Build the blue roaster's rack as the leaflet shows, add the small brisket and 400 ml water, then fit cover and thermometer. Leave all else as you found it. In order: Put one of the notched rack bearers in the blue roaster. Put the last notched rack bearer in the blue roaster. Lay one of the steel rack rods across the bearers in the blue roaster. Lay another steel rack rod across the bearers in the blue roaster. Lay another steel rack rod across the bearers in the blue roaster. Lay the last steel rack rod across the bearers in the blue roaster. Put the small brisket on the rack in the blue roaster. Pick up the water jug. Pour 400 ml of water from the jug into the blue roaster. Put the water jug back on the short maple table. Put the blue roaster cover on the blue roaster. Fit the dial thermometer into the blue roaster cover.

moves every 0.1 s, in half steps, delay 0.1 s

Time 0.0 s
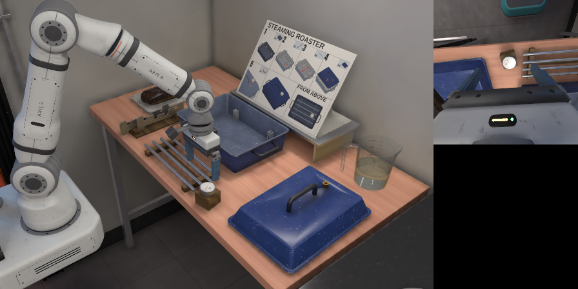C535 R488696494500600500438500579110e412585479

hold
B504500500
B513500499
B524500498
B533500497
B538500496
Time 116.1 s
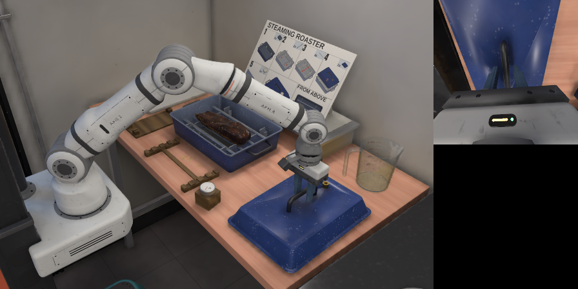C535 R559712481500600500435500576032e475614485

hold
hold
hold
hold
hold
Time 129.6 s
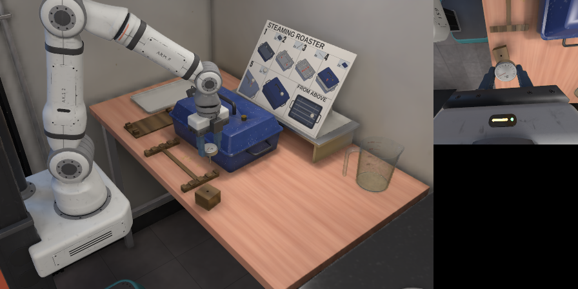C535 R494686506500600500577500564046e415581491

R546464599
R548466600
R548468600
R548470600
R548476600
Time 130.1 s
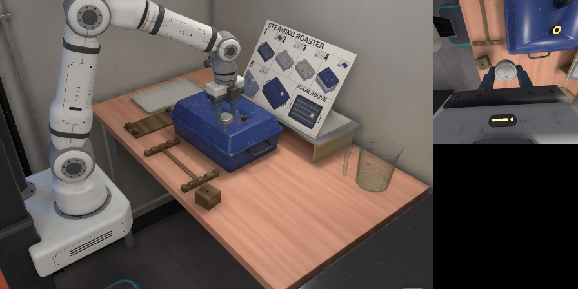C535 R506677532500600499577500564046e425583498

R547482602
R547488602
R544494595
R536500575
R524502553
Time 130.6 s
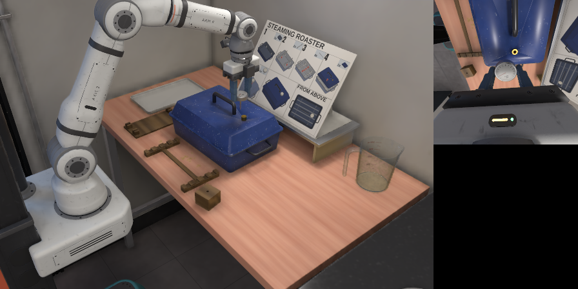C535 R518673558500600499577501564046e439591511

R512500528
hold
hold
hold
hold
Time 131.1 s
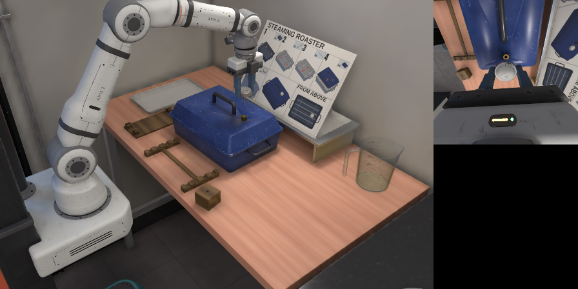C535 R520673563500600500577500564046e443594516

hold
hold
hold
hold
hold
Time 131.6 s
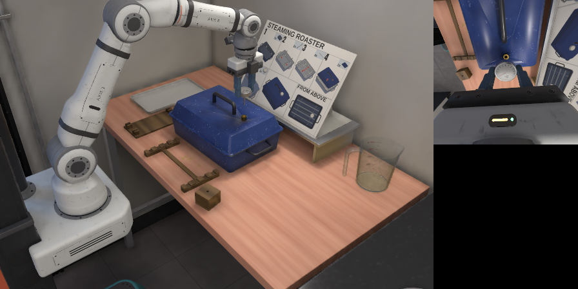C535 R520673563500600500577500564046e443594516

hold
R500514500
R499530502
R501536503
R501530503
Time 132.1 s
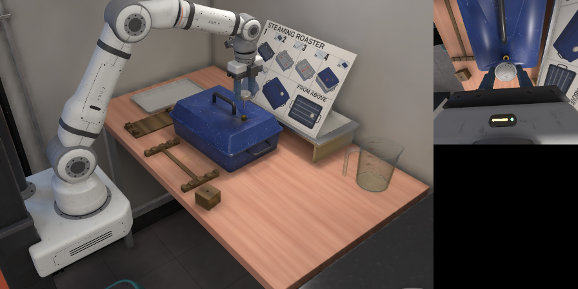C535 R520677564500600500577500564046e444594516

R500526500
R498522499
R500520500
R500518500
R498512499
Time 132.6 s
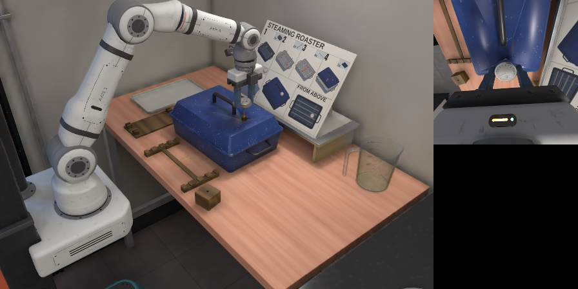C535 R520684564500600500577500564046e445595517

hold
hold
hold
R500516500
R500530500
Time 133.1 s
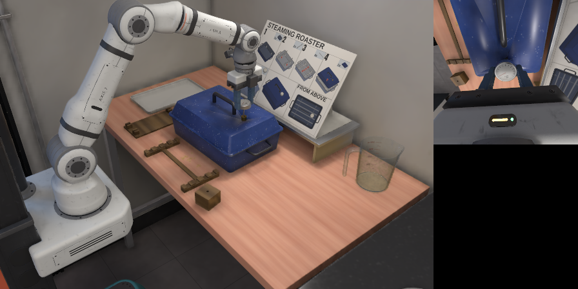C535 R520685564500600500577500564046e445596517

R500536500
R500530500
R500526500
R500520500
R500512500
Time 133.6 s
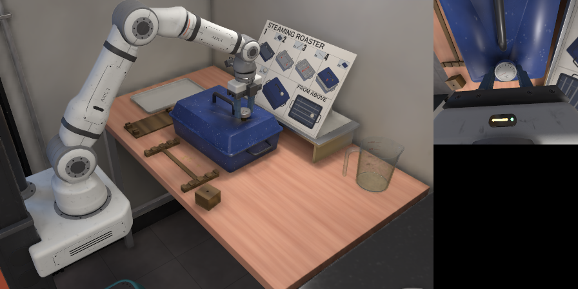C535 R520694564500600500577500564046e448597519

hold
hold
R500500500
hold
hold
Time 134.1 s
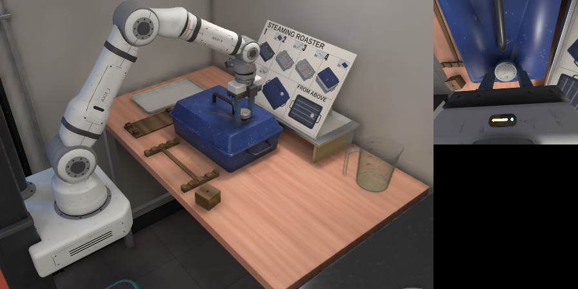C535 R521694564500600500577500564046e448598519

R500500500
R500500500500500500516
hold
hold
hold
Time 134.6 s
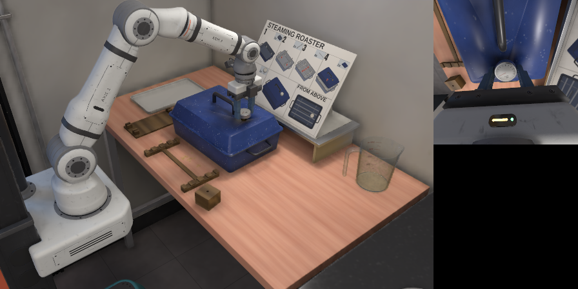C535 R521694564500600500577500564053e448598519

hold
hold
hold
hold
R500482500
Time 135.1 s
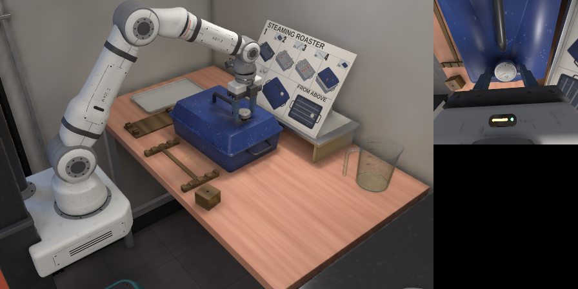C535 R521694564500600500577500564062e448598519

R498460499
R492434494
R482420488
R465420474
R449430461
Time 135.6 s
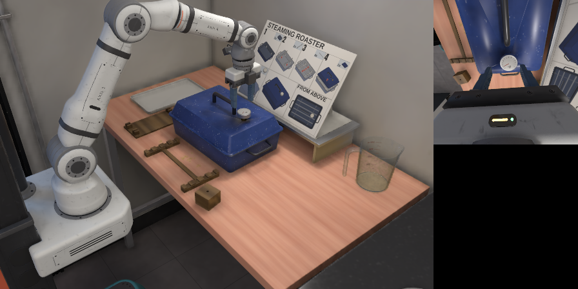C535 R518680562500600500577500564062e443594516

R439444454
R439458454
R451472462
R466480472
R483490486
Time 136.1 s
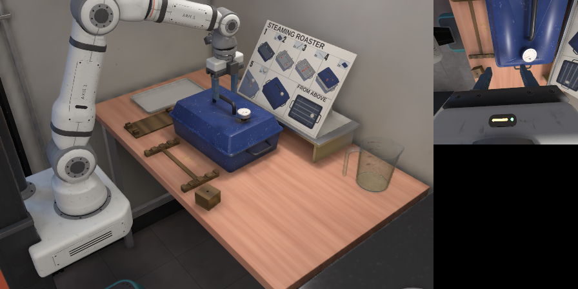C535 R504668551500600500577499564062e428585506

R493498495
hold
hold
hold
hold
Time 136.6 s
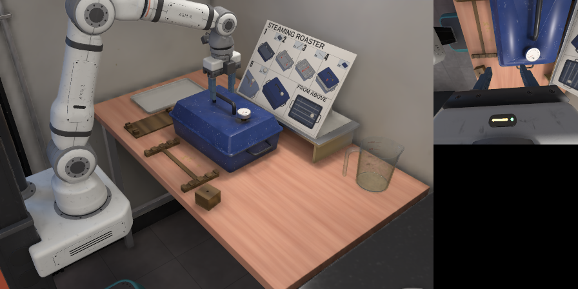C535 R502667550500600500577500564062e425584504

hold
hold
hold
hold
hold
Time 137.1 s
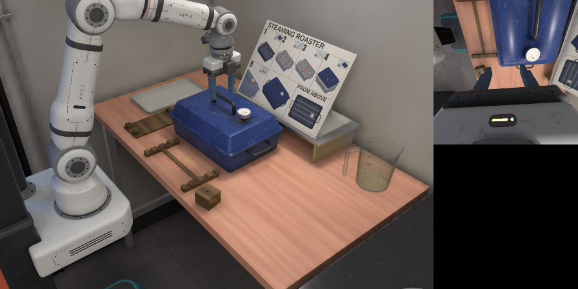C535 R502667550500600500577500564062e425584504

hold
hold
hold
hold
hold
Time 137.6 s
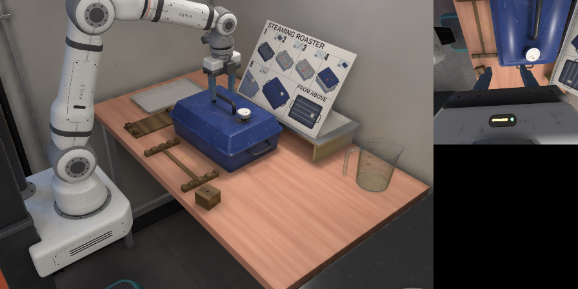C535 R502667550500600500577500564062e425584504

hold
hold
hold
hold
hold
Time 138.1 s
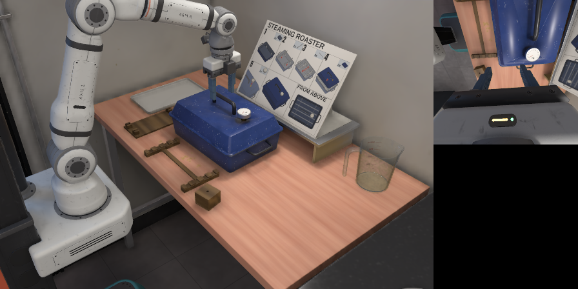C535 R502667550500600500577500564062e425584504

hold
hold
hold
hold
hold
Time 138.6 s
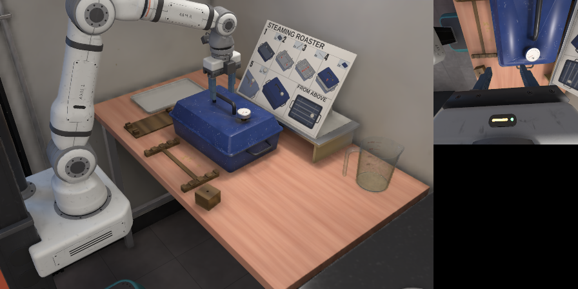C535 R502667550500600500577500564062e425584504

done
